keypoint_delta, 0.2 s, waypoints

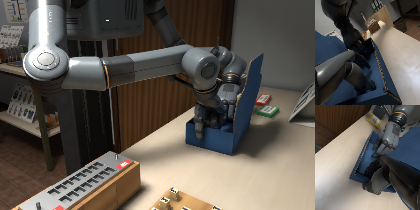R 130 335 668, -16 97 -17, 65 24 72, 8, tips 15 30 123, 25 64 124, 6 44 69, -13 41 62. L 209 351 780, -6 98 -17, 35 18 92, 23, tips 17 -19 124, 26 -74 125, 6 -44 75, -13 -40 66. Base. Camera 376, 0 34 94, 100 1 0

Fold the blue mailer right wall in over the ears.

R495497493515507516505501505t503519494i499484495m500500500r500500499 L501512502499501502496498494t499504501i500500500m500500500r500500500 B500500500
